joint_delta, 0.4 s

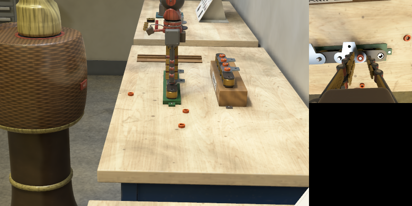R joints -3 17 38 98 1 27 -10, 535 29 79, 1 1 -100, 21 -98 0, 34. Torso joints 328. Base. Camera 891 -1743 623, -22 92 -34, 97 23 1

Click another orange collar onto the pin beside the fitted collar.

R516412518594502476483501 B500500500
